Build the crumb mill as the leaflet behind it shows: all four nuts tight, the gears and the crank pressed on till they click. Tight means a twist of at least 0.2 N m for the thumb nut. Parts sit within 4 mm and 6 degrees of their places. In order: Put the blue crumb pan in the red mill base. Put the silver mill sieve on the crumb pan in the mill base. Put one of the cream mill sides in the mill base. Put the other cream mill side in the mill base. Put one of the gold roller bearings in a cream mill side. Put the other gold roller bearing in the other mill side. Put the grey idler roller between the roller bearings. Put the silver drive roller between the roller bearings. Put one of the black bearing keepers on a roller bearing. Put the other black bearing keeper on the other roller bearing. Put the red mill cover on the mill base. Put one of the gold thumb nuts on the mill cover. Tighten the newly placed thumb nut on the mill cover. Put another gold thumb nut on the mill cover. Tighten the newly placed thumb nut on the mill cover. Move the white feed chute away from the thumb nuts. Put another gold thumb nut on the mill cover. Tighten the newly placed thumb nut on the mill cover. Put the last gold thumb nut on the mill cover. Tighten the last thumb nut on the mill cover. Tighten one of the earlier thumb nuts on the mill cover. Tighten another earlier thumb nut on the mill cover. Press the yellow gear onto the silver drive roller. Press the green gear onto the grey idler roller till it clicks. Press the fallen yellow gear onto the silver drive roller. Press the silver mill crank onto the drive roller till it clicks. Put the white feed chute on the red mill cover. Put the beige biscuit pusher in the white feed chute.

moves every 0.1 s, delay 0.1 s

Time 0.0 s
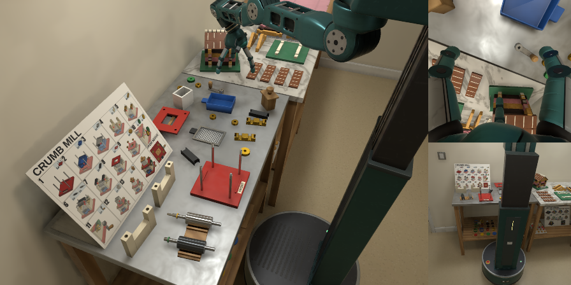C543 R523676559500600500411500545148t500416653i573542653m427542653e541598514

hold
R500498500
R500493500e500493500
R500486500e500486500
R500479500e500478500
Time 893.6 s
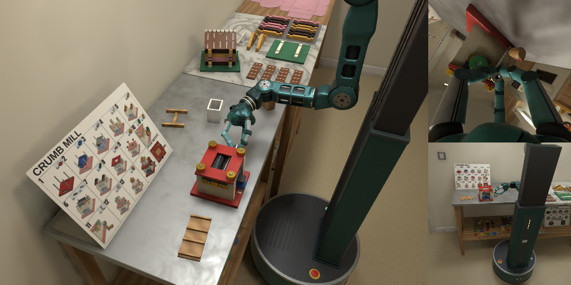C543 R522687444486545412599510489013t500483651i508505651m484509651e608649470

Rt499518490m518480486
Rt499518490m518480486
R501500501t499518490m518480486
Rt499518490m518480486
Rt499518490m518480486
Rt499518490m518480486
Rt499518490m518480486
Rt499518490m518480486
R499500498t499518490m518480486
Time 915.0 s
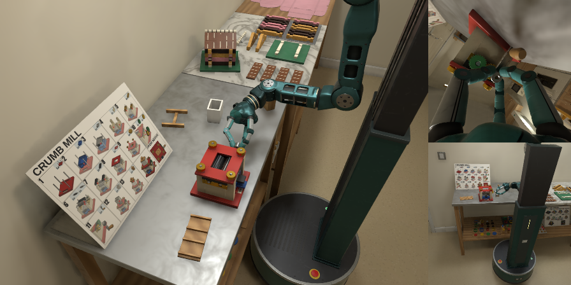C543 R523687447481547414598515486013t500483651i508504651m484509651e611649468

R500500499t499518490m518480486
Rt499518490m518480486
R500500499t499518490m518480486
Rt499518490m518480486
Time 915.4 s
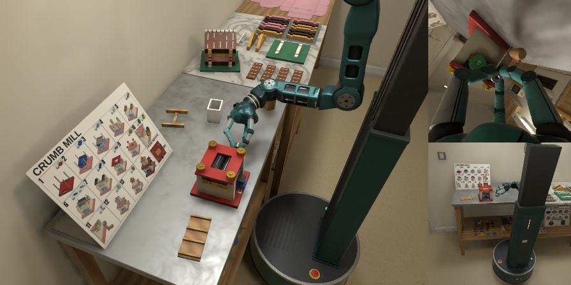C543 R523688446480548414598515486013t500483651i508504651m484509651e611649468

Rt499518490m518480486
Rt499518490m518480486
Rt499518490m518480486
Rt499518490m518480486
Rt499518490m518480486
Rt499518490i491496495m518480486
Rt499518490i491496495m518480486
R499500498500500501500t499518490i491496495m518480486
R498500497t499518490i491496495m518480486
R499500497t499518490i491496495m518480486
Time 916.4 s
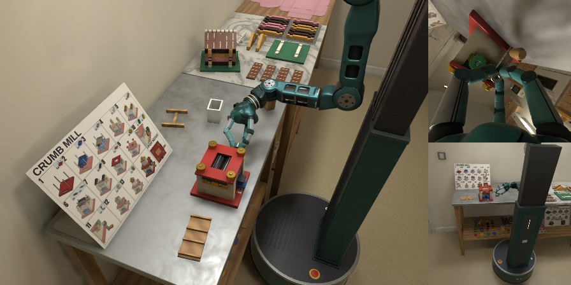C543 R523688446480548414598516486013t500483651i508504651m484509651e611649468

R499500497t499518490m518480486
R499500496t499518490m518480486
R499500496t499518490m518480486
Rt499519489i489495493m519479485
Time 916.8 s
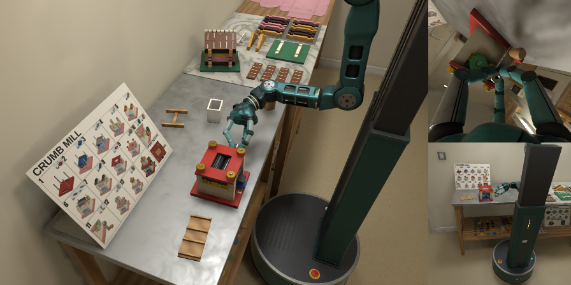C543 R522687445480547414598516486013t500483651i508504651m484509651e611649468

Rt499518490i491496494m518480486
Rt499518491i491496495m518480487
Rt499518490i491496495m518480486
Rt499518490i491496495m518480486
Rt499518490i491496495m518480486
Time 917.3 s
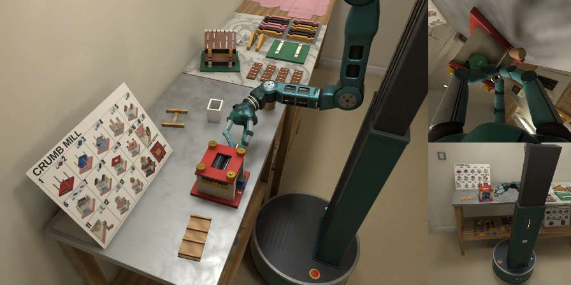C543 R522687444480547414598516486013t500483651i508504651m484509651e611649468

Rt499518490i491496495m518480486
Rt499518490i491496495m518480486
Rt499518490i491496495m518480486
R499501498t499518490i491496495m518480486
R498501496t499518490i491496495m518480486
R498500495t499518490i491496495m518480486
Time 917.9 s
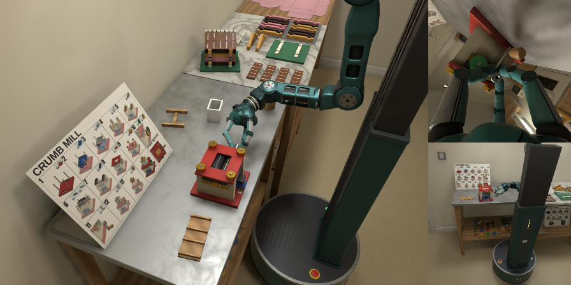C543 R522688444480547414598516486013t500483651i508504651m484509650e611649469

R499500496t499520489i488494493m521479484
R499501496t499518490i491496495m518480486
R498501495t499518490i491496495m518480486
R498500495t499518491i491496495m518480487
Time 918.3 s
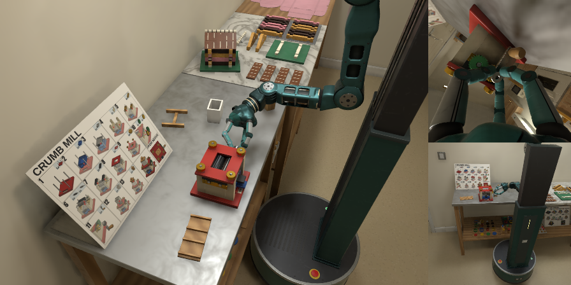C543 R521688442480547414598516486013t500483651i508505652m484509650e612649469

R498500496t499518491i490496495m518480487
R498500496t499520488i487494492m521479484
R498500494t499522487i484492490m523478482
R498500493t498525485i482491487m524477480
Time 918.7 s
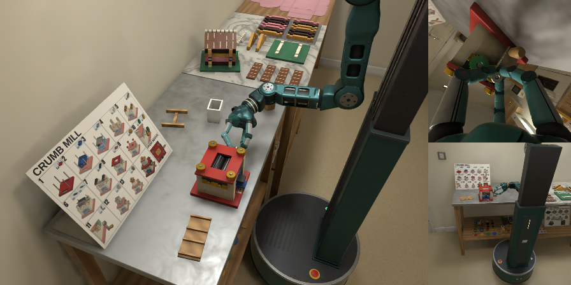C543 R521688441480548414598516486013t500483651i508504651m484509650e612649470

R497500492t498522487i482491488m522478483
Rt498522487i482491488m522478483
Rt500521488i474485478
hold
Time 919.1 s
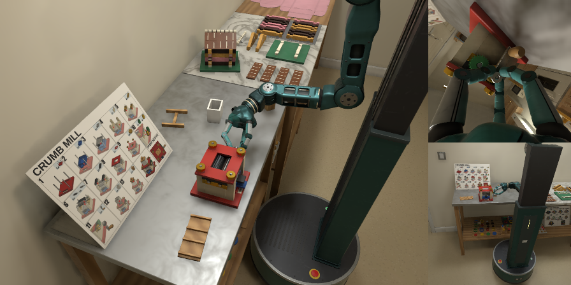C543 R521688441480547414598516486013t500483651i507504651m484509650e612649470

hold
R498500495
R499500497
R499500498
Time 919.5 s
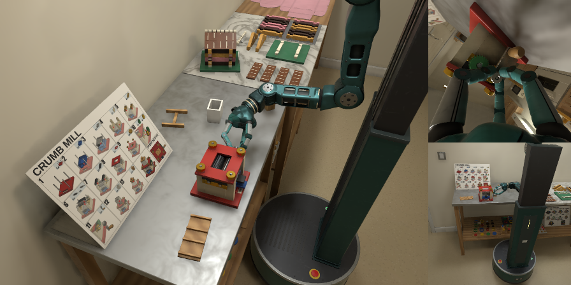C543 R521688441480547414598516486012t500483651i507504651m484509650e612649470

R500500500
R501499502
R501499503
R502500505501500500500t500516492i482489486m521488488
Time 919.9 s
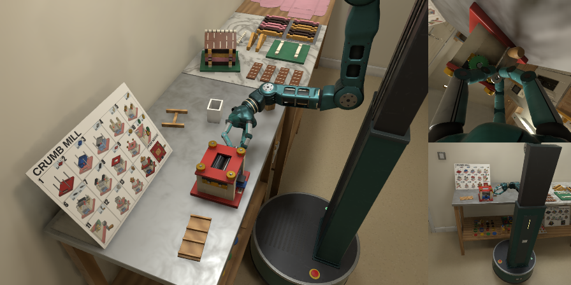C543 R521688441480547414598516486012t500483651i507504651m484509650e612649469

R502500506t500514494i483490488m519489490
Rt500516492i482490486m520488488
Rt500519490i479488483m523487486
Rt500521488i477487480m525485483
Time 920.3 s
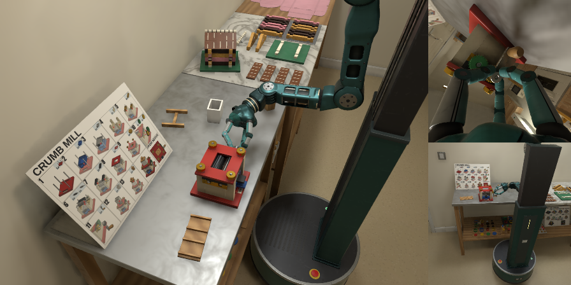C543 R522688442480548414598516486012t500483651i507504651m484509650e612649469

Rt500522487i475486479m527484482
hold
Rt500522488
hold
R500499502
R500499500
R499499499
R499500498
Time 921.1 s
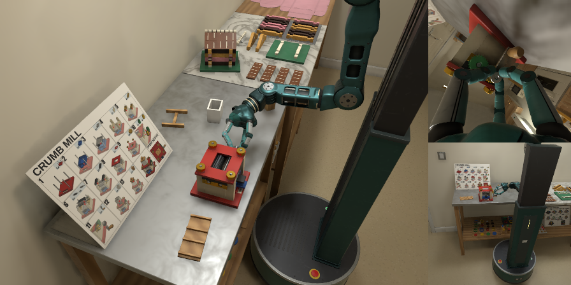C543 R521688442480547414598516486012t500483651i506504651m484509650e612649469

hold
R499500498
Rt500517491i482490486m520487488
Rt500516492i483490487
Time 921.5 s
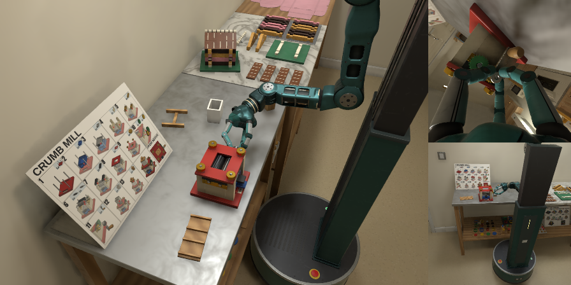C543 R521688441480547414598516486012t500483651i507504651m484509650e612649469

Rt500512495i488493492m514491493
R500500500t500504498i495497497m505497498
Rt500500499i500500499m500500501
Rt500499500i500500499m499500500
Rt500499500i501500499m499501500
Rt500498499i501501499m498501499
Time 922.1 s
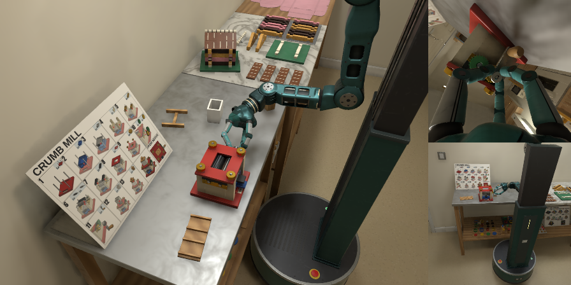C543 R521688441480548414598516486018t500480652i509505651m482510651e612649469

Rt500498499i502501499
Rt500498500m498501500
hold
Rt500500501i504502501m500500501
Rt500500501i508505502m500500501
Rt500499501i508505502
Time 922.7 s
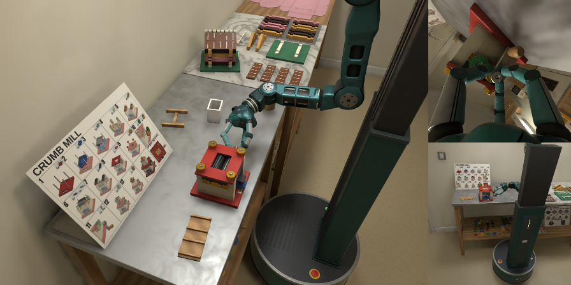C543 R521688441480548415598516486023t500478652i512507651m480511651e612649469

Rm500500501
Rt500497500i505503500m498501501
Rt500497500m497502501
hold
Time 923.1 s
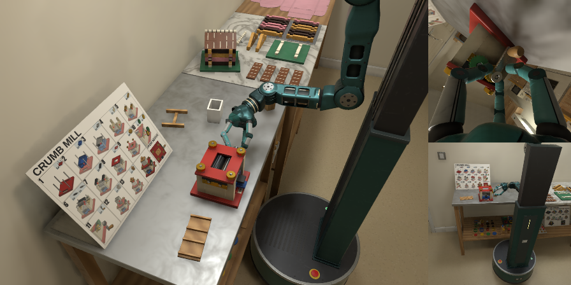C543 R521688441480548414598516486030t500476652i520512652m480511652e612649469

Rm496502501
hold
Rm496503501
Rm495503502
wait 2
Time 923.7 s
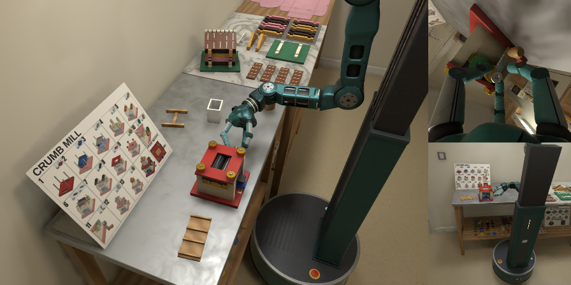C543 R521688442480548414598516486034t500475652i522513652m479512652e612649469

R503500509
R506500519t500497500i503502500m493504502
R505500520503497500500t500491500i508505500m492504500
R501499517505494501500t500486500i512507500m490506499
